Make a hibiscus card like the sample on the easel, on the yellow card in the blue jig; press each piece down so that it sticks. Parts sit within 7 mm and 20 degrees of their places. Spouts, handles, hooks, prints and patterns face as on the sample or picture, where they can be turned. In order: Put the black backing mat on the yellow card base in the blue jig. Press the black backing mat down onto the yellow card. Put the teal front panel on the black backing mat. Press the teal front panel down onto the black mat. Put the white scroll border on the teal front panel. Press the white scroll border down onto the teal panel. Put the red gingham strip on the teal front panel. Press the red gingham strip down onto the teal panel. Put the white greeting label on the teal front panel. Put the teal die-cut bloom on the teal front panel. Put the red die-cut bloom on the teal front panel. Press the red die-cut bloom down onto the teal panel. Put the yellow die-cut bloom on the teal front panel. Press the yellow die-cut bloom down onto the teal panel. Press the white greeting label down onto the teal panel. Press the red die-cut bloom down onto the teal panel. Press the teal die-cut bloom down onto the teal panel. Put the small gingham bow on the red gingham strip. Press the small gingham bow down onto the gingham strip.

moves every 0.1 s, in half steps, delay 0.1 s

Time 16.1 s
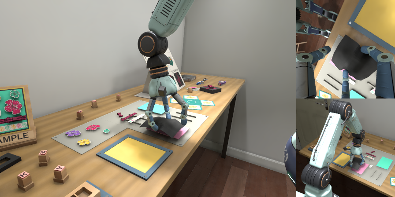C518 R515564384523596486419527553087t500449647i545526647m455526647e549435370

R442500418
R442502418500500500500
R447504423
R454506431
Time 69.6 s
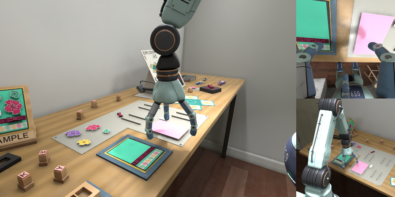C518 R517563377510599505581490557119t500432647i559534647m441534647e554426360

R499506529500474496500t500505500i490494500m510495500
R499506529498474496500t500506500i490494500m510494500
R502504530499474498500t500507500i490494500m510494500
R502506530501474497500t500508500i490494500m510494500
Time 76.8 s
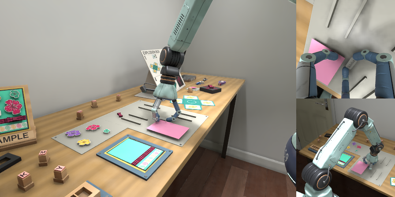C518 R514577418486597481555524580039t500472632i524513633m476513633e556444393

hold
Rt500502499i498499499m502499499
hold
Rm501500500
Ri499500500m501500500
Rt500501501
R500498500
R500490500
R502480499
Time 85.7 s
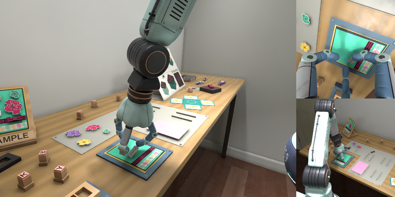C518 R488571361480597514573524436035t500474632i522513633m478513633e543434349

R498506495502488499500
R498506495502488499500i501500500
R498506495502488499500
R498506495502488499500
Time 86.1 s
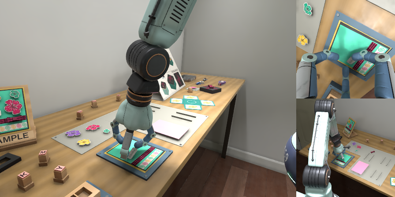C518 R487572359480597514579525444035t500474632i522512633m478513633e542435349

R498504496
R497502499500498500500
hold
Ri499501500
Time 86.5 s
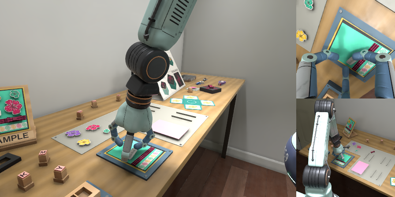C518 R486573359479597513581525447036t500474632i523512633m478513633e542436349

R500500500
R497506499
R496510500i499500500
R496512500i498500500
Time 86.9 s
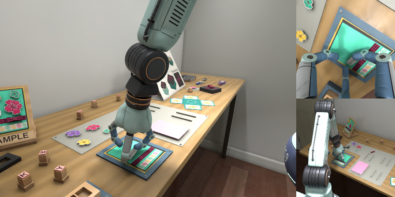C518 R486574359479597513581525447036t500474632i523513633m478513633e541437349

R497512499i499500500
hold
hold
Rm498501502
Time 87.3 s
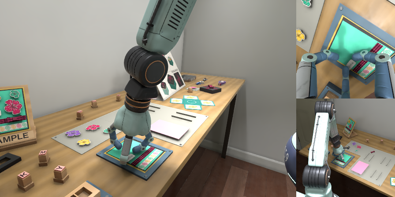C518 R486575358479597513581525447034t500474632i522513633m479512631e540438349

hold
Rt500494500i506503500m491505502
R499504503m490505503
Rm489506503
Ri502501500m490506504
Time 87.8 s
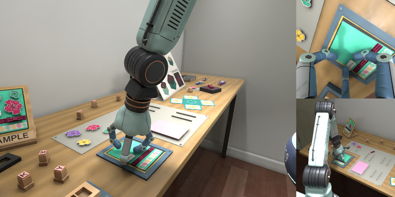C518 R486575359479597513581525447043t500469632i526515633m476513630e540438349

Rm490506504
R498504501m491506504
R496504502m491506504
Rm491506505
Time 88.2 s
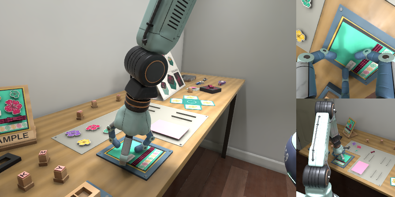C518 R486575359479597513581525447047t500468632i527516633m473515631e540438349

R498502501
R498498501
R497492499m492505505
R497488499m498501502
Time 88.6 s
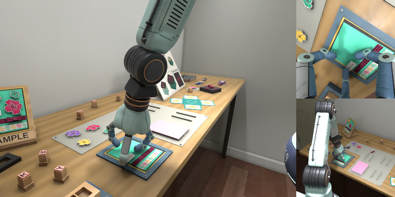C518 R485574359479597513581524447052t500468632i527516633m467519635e541437349

R500486500m505497498
Rm507496497
R500496500
hold
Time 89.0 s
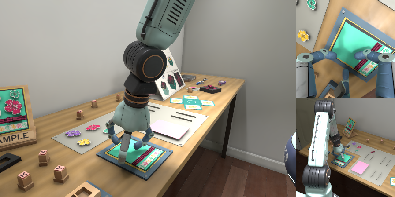C518 R485572359479597513581525447049t500468632i527516633m470517634e542436349

Rt500500501
hold
hold
hold
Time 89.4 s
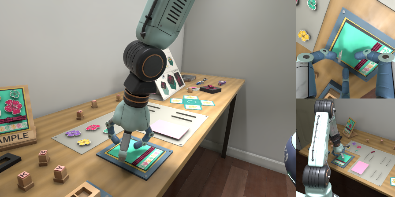C518 R485572359479597513581525447048t500468633i527516633m472516633e542436349

hold
R499490503497506499500t500501499i498499500m502499500
R499480503497516499500t500508500i493496500m507496500
R500486504495526498500t500501500i498499499m502499499
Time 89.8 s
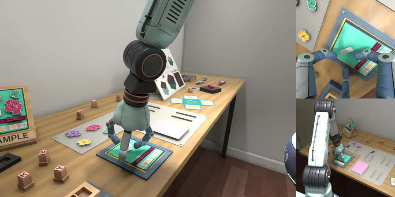C518 R485570359480597513579524444047t500469633i527516633m473516633e543435349

R498498505494532496500t500502500i497498500m504498500
R496502506491536495500t500506500i496497500m505497500
R496502506491536495500t500507499i496498500m504498500
R496502506492536497500i496498500m504497500
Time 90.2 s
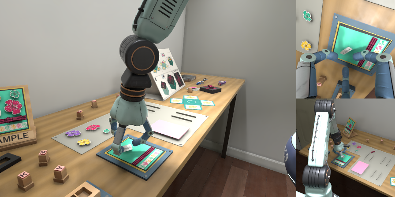C518 R485569360486598512564518425035t500475633i522513633m478513633e542436350

R498502505494536496500t500500499i498499499m502499499
R498502505494536496500m502499499
R496502506492536497500
R496502506492536497500i498499500m502499500
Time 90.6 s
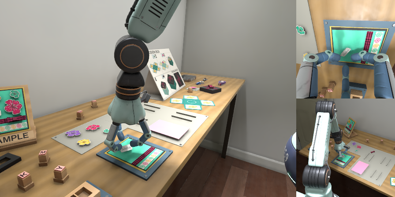C518 R484570361491599510542512410029t500477632i519511632m481511632e541438351

R498502505492536497500i499500500m501499500
R496502506492534497500t500501500i499499500
R497502508492534497500t500500501i501500501
R497502508494536496500t500501500i499499500m501499500
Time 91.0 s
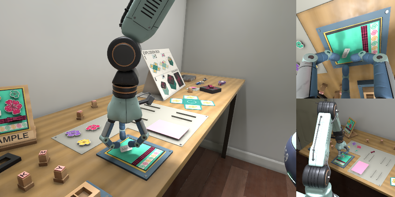C518 R484570363496600505516506402028t500477632i518511632m482510632e540439353

R498502505494536496500t500501500
R498502505494530496500t500502500i500500501m499500500
R498502505495522498500i501500500
R499502503497514499500m499501501
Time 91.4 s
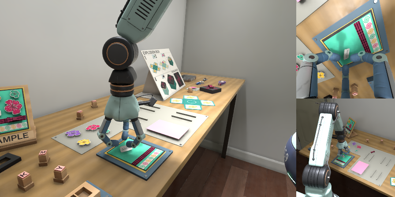C518 R483571364499600501492501400026t500478632i518510633m482510632e539441355

R500500500
hold
hold
R501514502
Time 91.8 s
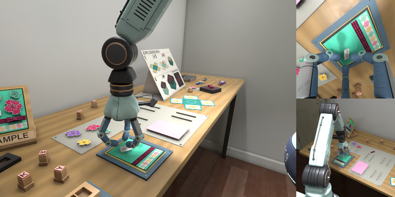C518 R483571364499600500488500401027t500479632i519510632m481511633e539441355

R501526502497500499500
R501530502
R500524500500500500500
R502514499
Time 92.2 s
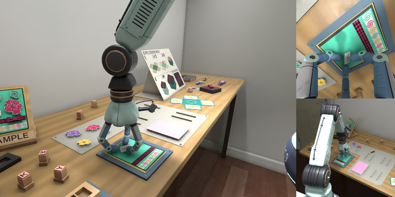C518 R484576364500600499488499401027t500479632i519510632m481511633e536445356

hold
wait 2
R499500503t500499501
R500498504
R498498505
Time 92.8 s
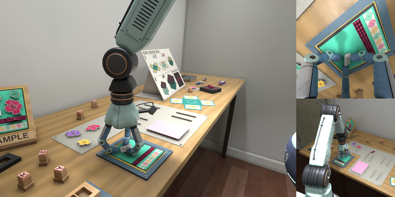C518 R483576364500600500488500401027t500479633i519510632m482511633e536445356

R497500503
R497500503
hold
R499500503
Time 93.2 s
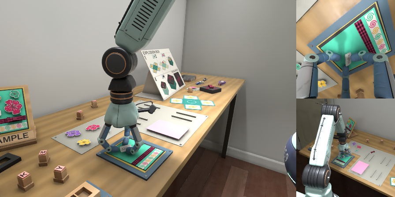C518 R483576365500600500488500401028t500478633i519511632m481511633e536445356

hold
R502500499
R503500497
hold
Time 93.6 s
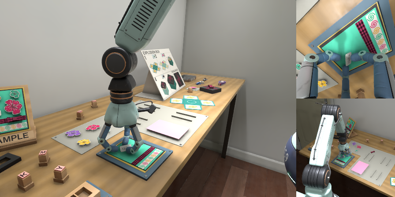C518 R483576365500600500488500401028t500478633i519511632m481511633e536445356

R499500498
hold
hold
R499496503
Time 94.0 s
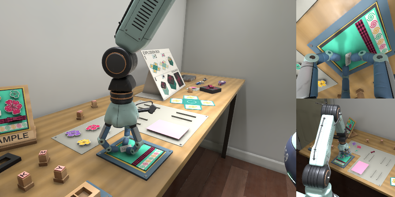C518 R483576365500600500488500401027t500478633i519510632m481511633e536445356

R498490505
R497490508
R496494511
R495498513i499500501
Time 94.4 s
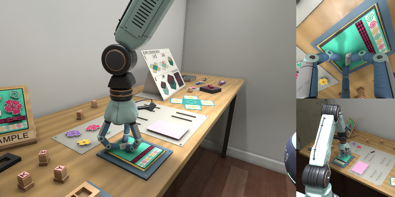C518 R483575367500600500488500401027t500478633i519510632m481511633e537444357

R495500513
R495498509
R499496503
R502494495
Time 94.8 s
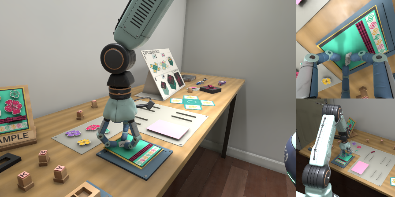C518 R482574368500600500488500401027t500478633i518511633m481511633e537445358

R506492489
R508494483
R508498483i500500499
R504500489
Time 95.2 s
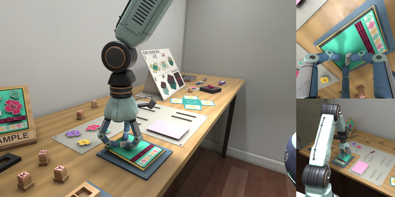C518 R483573365500600500488500401027t500478633i518511633m481511633e538443356

hold
hold
hold
R499502494500486500500t500497500i503502500m497502500
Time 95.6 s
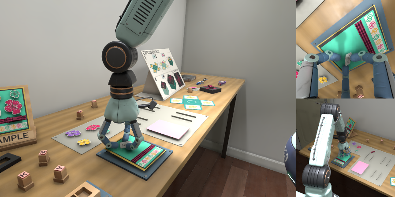C518 R483573365500600500488500401027t500478633i519511633m481511633e538443356

R500502489500472500500t500490499i511507499m491505499
R501502487500466500500i512507499m491505500
R502502486500466500500t500493500i511507499
R502504484500466500500i506503499
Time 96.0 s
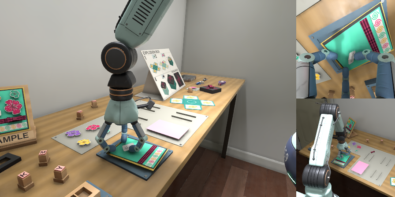C518 R484574362500600500511500401048t500469632i529517632m474515632e537443354

R502504484500468500500t500499500i500500501
R502504484500468500500i497498501
R503506481500466500500
R505506481500468500500
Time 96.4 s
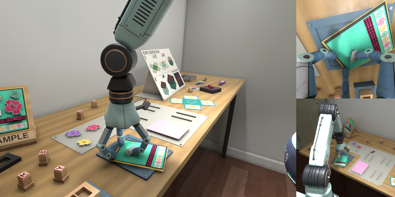C518 R484575358500600500535500406049t500468632i529517633m472516633e537443352

R507506482500470500500
R506504489500480500500
hold
hold
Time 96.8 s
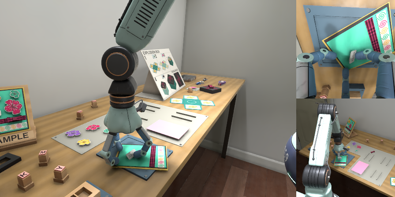C518 R485576356500600500549500413048t500468632i528516633m472516633e537443351

hold
R495500509500514500500
R489502516500524500500
R488502518500528500500
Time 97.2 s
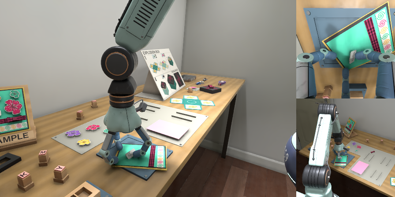C518 R484576358500600500541500409048t500468632i528516633m472516633e536444352

R490500517500528500500
R491500519500526500500
R493500518500524500500i499499500
R494500516500522500500
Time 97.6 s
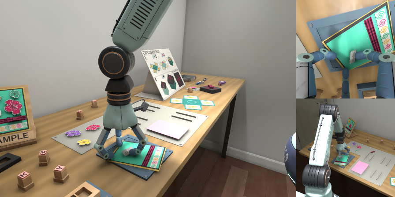C518 R482576362500600500522500402048t500468632i528516633m472516633e536445354

R493500514500522500500
R495500513500522500500
R495500513500520500500
R495500513500518500500
